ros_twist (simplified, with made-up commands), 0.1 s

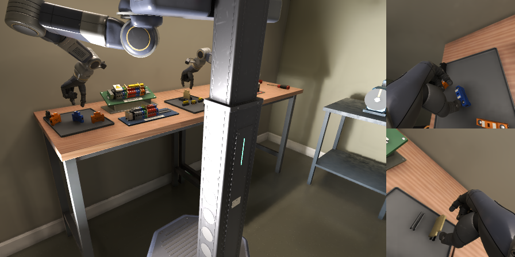R 557 -354 912, 4 0 -100, 100 7 4, 33, tips 15 13 124, 16 79 125, 6 44 74, -10 40 66, -22 39 60. L 534 303 915, 3 2 -100, -89 -46 -3, 22, tips 15 -21 124, 15 -73 125, 6 -43 74, -10 -40 66, -21 -39 59. Base. Camera -579 570 1235, 70 -60 -39, -65 -76 3

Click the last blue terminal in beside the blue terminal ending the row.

right_twist: {linear: {x: 0.000, y: 0.000, z: 0.000}, angular: {x: 0.00, y: 0.00, z: 0.00}}
right_gripper: {position: 0.034}
right_thumb: {thumb_x: 0.000, thumb_y: 0.000, thumb_z: 0.000}
right_index: {index_x: 0.000, index_y: 0.000, index_z: 0.000}
right_middle: {middle_x: 0.000, middle_y: 0.000, middle_z: 0.000}
right_ring: {ring_x: 0.000, ring_y: 0.000, ring_z: 0.000}
right_little: {little_x: 0.000, little_y: 0.000, little_z: 0.000}
left_twist: {linear: {x: 0.006, y: 0.014, z: -0.037}, angular: {x: 0.00, y: 0.00, z: 0.00}}
left_gripper: {position: 0.023}
left_thumb: {thumb_x: 0.000, thumb_y: 0.000, thumb_z: 0.000}
left_index: {index_x: 0.000, index_y: 0.000, index_z: 0.000}
left_middle: {middle_x: 0.000, middle_y: 0.000, middle_z: 0.000}
left_ring: {ring_x: 0.000, ring_y: 0.000, ring_z: 0.000}
left_little: {little_x: 0.000, little_y: 0.000, little_z: 0.000}
cmd_vel: {linear: {x: 0.000, y: 0.000}, angular: {z: 0.00}}
